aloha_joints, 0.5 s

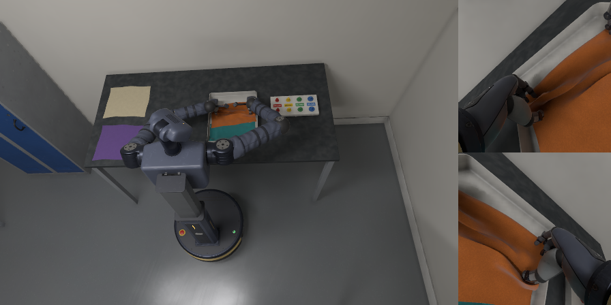R joints 75 62 -102 94 47 -38 57, 581 -352 25, 0 0 -100, 100 -1 0, 44, tips 15 6 125, 15 87 126, 6 44 75, -10 40 66, -21 39 60. L joints 63 -5 -86 67 26 -75 78, 578 -129 24, 1 0 -100, -100 1 -1, 19, tips 15 -23 124, 15 -71 125, 7 -44 75, -10 -41 65, -21 -39 60. Torso joints 750. Base. Camera -626 -380 1734, 46 9 -88, 1 -100 -9
[1.099, -0.089, -1.502, 1.168, 0.455, -1.311, 1.360, 0.20, 0.015, -0.023, 0.124, 0.015, -0.071, 0.125, 0.007, -0.044, 0.075, -0.010, -0.041, 0.065, -0.021, -0.039, 0.060, 1.312, 1.090, -1.785, 1.641, 0.823, -0.669, 0.987, 0.46, 0.015, 0.006, 0.125, 0.015, 0.087, 0.126, 0.006, 0.044, 0.075, -0.010, 0.040, 0.066, -0.021, 0.039, 0.060, 0.750, 0.000, 0.000, 0.000]

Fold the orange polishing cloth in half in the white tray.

[1.102, -0.081, -1.540, 1.190, 0.421, -1.299, 1.411, 0.20, 0.015, -0.023, 0.124, 0.015, -0.071, 0.125, 0.007, -0.044, 0.075, -0.010, -0.041, 0.066, -0.021, -0.039, 0.060, 1.298, 1.114, -1.780, 1.683, 0.776, -0.680, 1.023, 0.29, 0.015, 0.018, 0.125, 0.015, 0.076, 0.126, 0.006, 0.044, 0.075, -0.010, 0.040, 0.066, -0.021, 0.039, 0.059, 0.751, 0.000, 0.000, 0.000]
